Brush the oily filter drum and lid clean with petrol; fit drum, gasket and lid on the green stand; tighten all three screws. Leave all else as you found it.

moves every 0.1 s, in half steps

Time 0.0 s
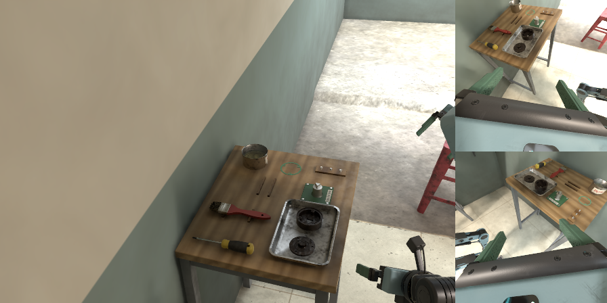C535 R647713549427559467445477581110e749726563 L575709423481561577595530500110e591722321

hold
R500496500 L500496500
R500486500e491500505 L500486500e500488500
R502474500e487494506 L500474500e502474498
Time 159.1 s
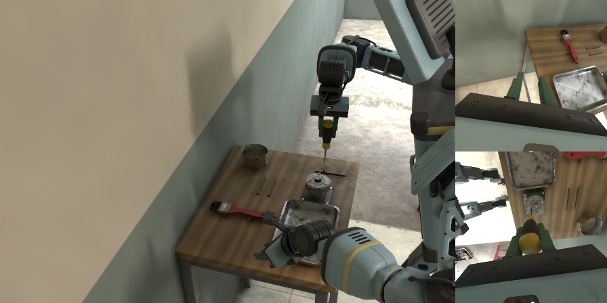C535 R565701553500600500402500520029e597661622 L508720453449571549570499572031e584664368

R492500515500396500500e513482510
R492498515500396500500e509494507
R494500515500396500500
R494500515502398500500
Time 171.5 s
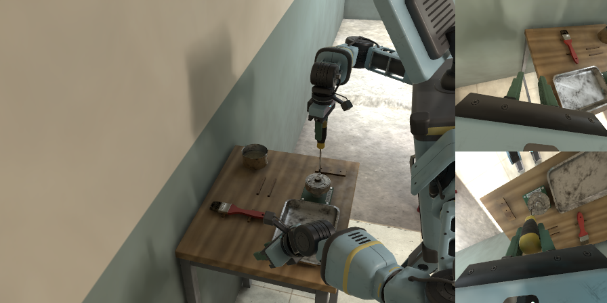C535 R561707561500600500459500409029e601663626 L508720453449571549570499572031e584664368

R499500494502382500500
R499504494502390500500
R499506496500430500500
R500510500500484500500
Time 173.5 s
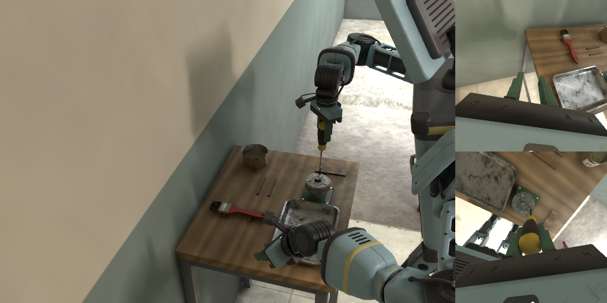C535 R564709560500600500472500596029e602661627 L508720453450571549570499572031e584665368

R499502494498618500500e497486495
R497502493498616500500
R497502495498616500500
R495502495498618500500
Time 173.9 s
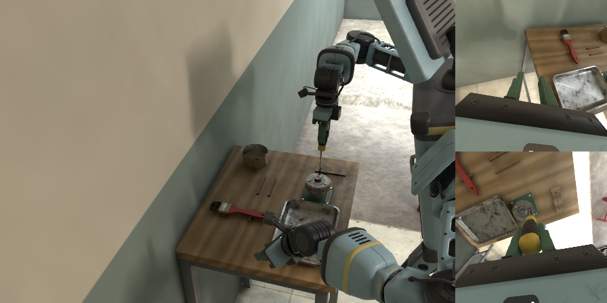C535 R563709559500600500555500583029e602659626 L508720453449571549570499572031e584664368

R494502497500616500500
R494502497500608500500
R496502497500570502500
R498502500500526502500e500492500
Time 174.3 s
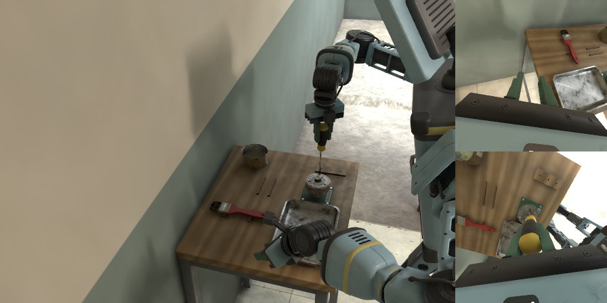C535 R563709559500600500597500526029e601658626 L508720453449571549570499572031e584664368

hold
hold
R498494500
R500488500500492500500
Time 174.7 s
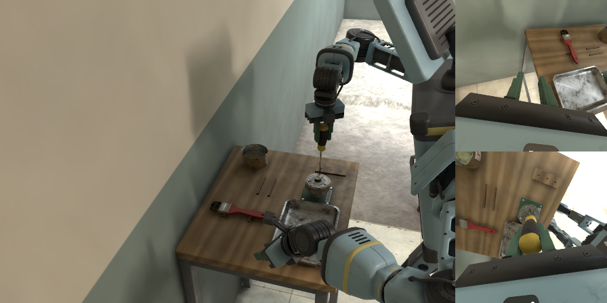C535 R562709559500600500597500524029e601657626 L508720453449571549570499572031e584664368

R502490500500452500500
R504496501500408500500
R506498503500386500500
R505500505502382500500e504506503
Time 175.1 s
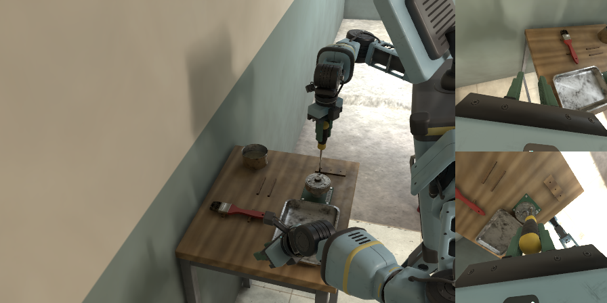C535 R563707559500600500569500572029e601658626 L508720453449571549570499572031e584664368

R503500505500382500500
R503500505500384500500
R501502504500384500500
R501500506502384500500e502504502
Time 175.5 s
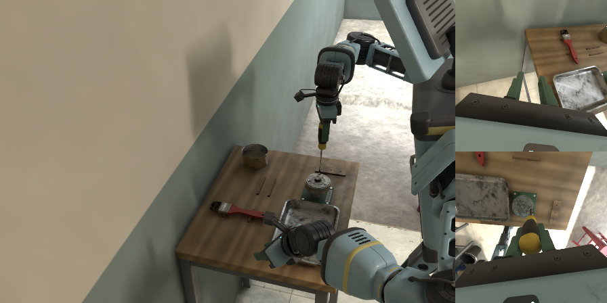C535 R564707560500600500490500599029e602660627 L508720453450571549570499572031e584664368

R499498506500382500500
R497498506500382500500
R497500506500382500500
R495500503502382500500e500504500
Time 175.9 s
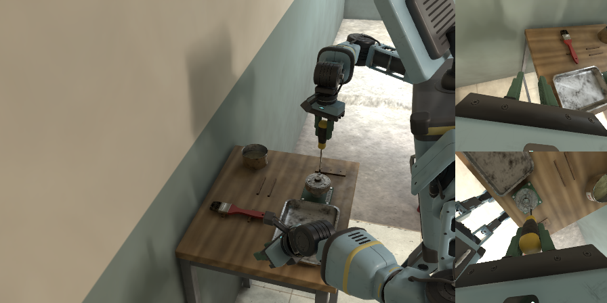C535 R564707561500600500424500565029e603662627 L508720453449571549570499572031e584664368

R493500503502382500500
R494500501500382500500
R496502501500384500500
R494500499500384500500
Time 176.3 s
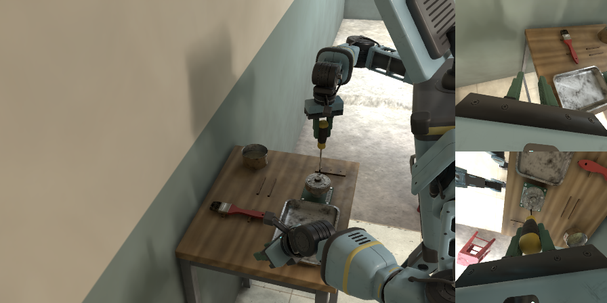C535 R562707562500600500404500472029e602664627 L508720453450571549570499572031e584665368

R494498497500382500500e495500495
R494498497502382500500
R496500497502384500500
R497500495502384500500
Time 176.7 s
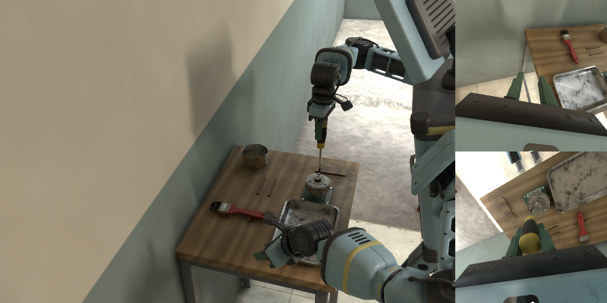C535 R561707561500600500459500409029e601664626 L508720453449571549570499572031e584664368

R497502493500382500500
R499504494500390498500e495502495
R501508496500430500500
R500508500500482500500
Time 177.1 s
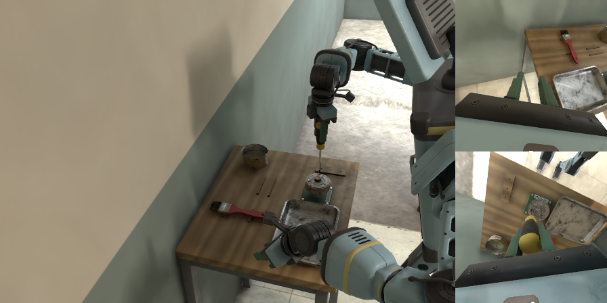C535 R561708560500600500531500405029e600665625 L508720453449571549570499572031e584664368

R501508504500544500500
R501502504500592500500
R501502506500614500500
R503502507500616500500
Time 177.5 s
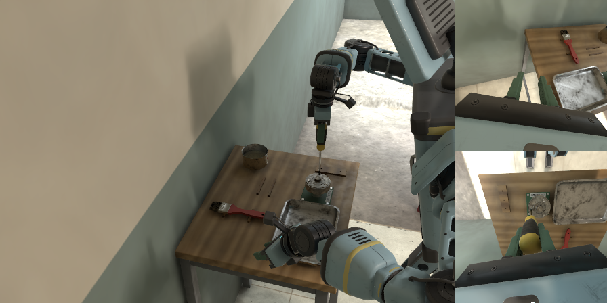C535 R561709561500600500476500403029e601666626 L508720453449571549570499572031e584664368

R503502505500616500500
R506502503500618500500e503490505
R506502503500618500500
R506502501500616500500
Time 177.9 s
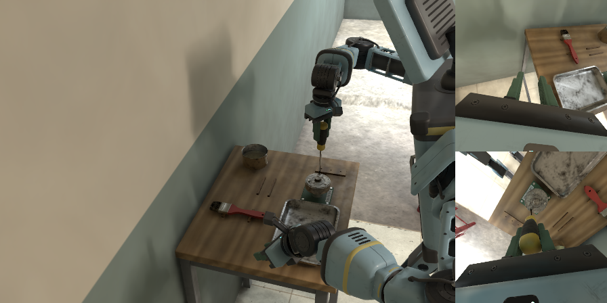C535 R562709561500600500411500455029e602664627 L508720453450571549570499572031e584665368

R506502499500618500500
R506502499498618500500
R506502499498618500500
R505502497498618500500e502490500
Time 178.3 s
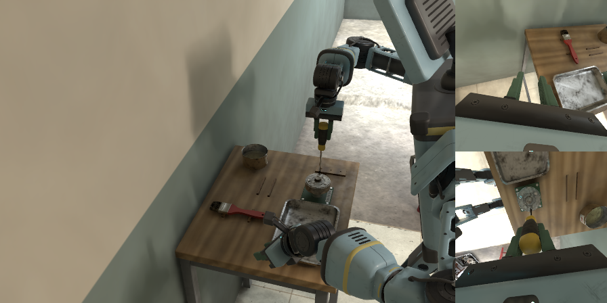C535 R563709561500600500408500540029e602664627 L508720453449571549570499572031e584664368

R503502494498616500500
R503502494500616500500
R501502492500616500500
R499502494498618500500
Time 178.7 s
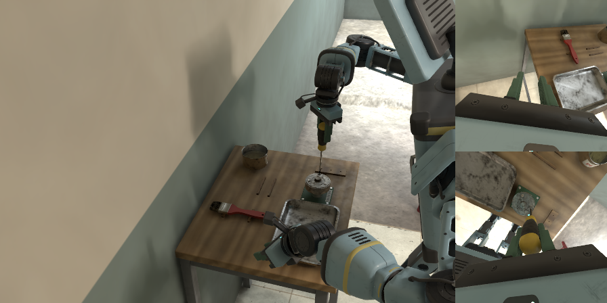C535 R564709560500600500461500592029e602662627 L508720453449571549570499572031e584664368

R499502494498618500500e498492498
R497502493498618500500
R497502493500618500500
R495502495500618500500
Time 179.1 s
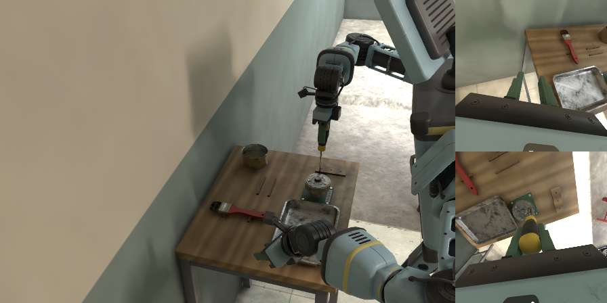C535 R563709559500600500546500589029e601661626 L508720453449571549570499572031e584664368

R494502497498618502500
R494502499498608502500e500490498
R496502499500568500500
R498502500500526500500
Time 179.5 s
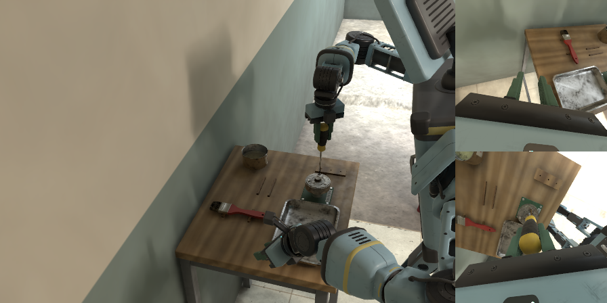C535 R563709559500600500597500526029e601659626 L508720453449571549570499572031e584664368

hold
hold
R498494500
R500488500500492500500
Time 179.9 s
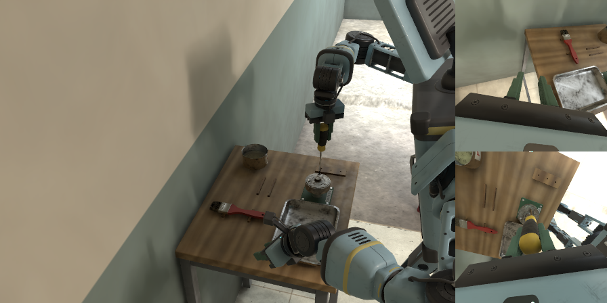C535 R562709559500600500597500524029e601659626 L508720453450571549570499572031e584665368

R502490500500450500500
R504496501500408500500
R506500503500386500500
R505500505500384500500
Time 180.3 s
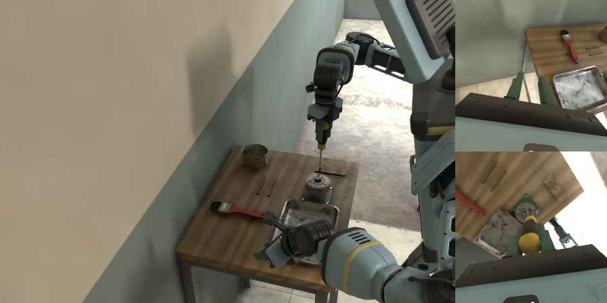C535 R563708559500600500569500572029e601660626 L508720453449571549570499572031e584664368

R503498505500384500500e503504505
R503500505500382500500
R501500504502382500500
R501500506502384500500
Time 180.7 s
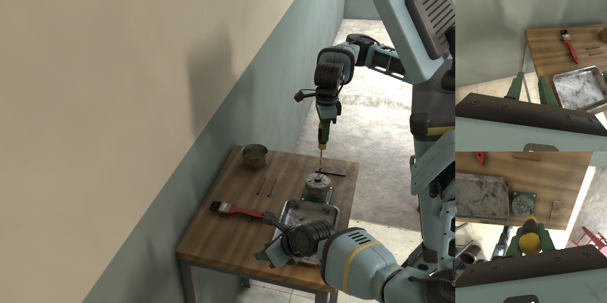C535 R564707560500600500489500599029e602662627 L508720453449571549570499572031e584664368

R499500506500384500500e506504503
R497500506500382500500
R495500505500382500500
R497502504500384500500
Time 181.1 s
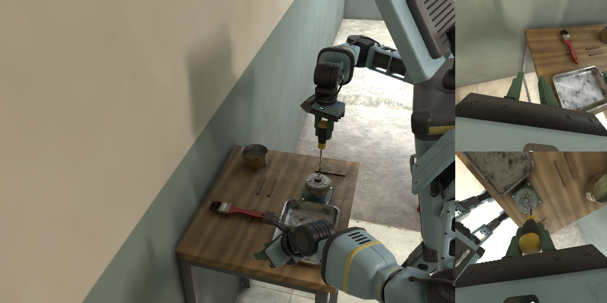C535 R563708561500600500417500556029e602663627 L508720453449571549570499572031e584665368

R495498503500384500500
R493498503500382500500e498500500
R494500501500382500500
R494500499502384500500
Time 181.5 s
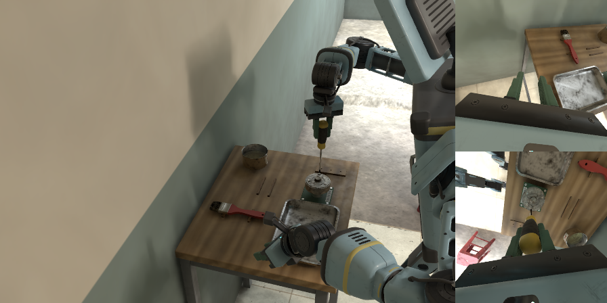C535 R562708562500600500404500472029e602664627 L508720453450571549570499572031e584665368

R494498497502384500500
R494500497500382500500
R497500495500382500500e497502495
R497500495502384500500
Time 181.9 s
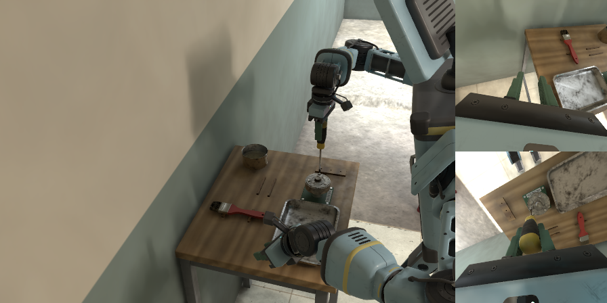C535 R561708561500600500459500409029e601666626 L508720453449571549570499572031e584664368

R497500493502382500500
R499504494500390498500
R500508498500432500500
R500510500500484500500
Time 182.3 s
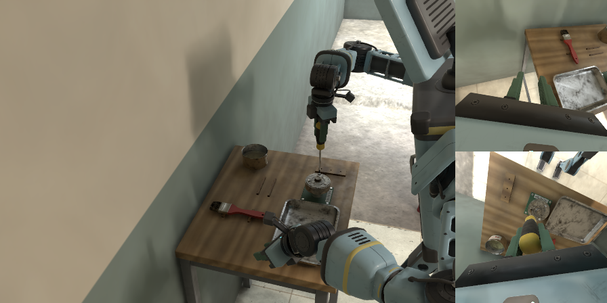C535 R561708560500600500530500405029e600667625 L508720453450571549570499572031e584665368

R502508502500544500500
R501504504500590500500e503494505
R501502506500612500500
R503502507500618500500
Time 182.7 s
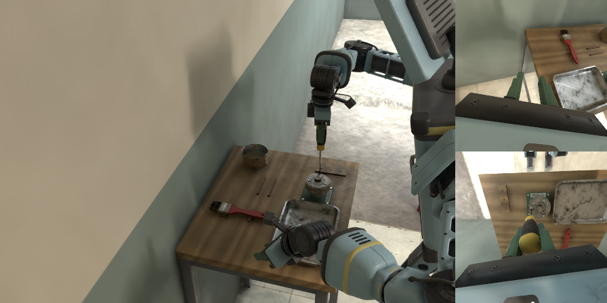C535 R561709560500600500488500401029e601667626 L508720453450571549570499572031e584665368

R505502505500618500500
R505502505500618500500
R506502503500616500500e503492505
R506502501500618500500
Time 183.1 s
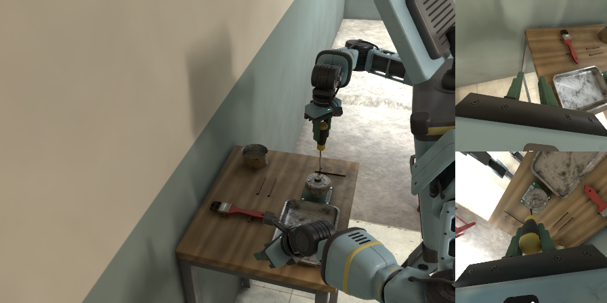C535 R562709561500600500411500455029e602666627 L508720453449571549570499572031e584664368

R506502499500618500500
R506502499498618500500
R506502499498618500500
R505502497498616500500
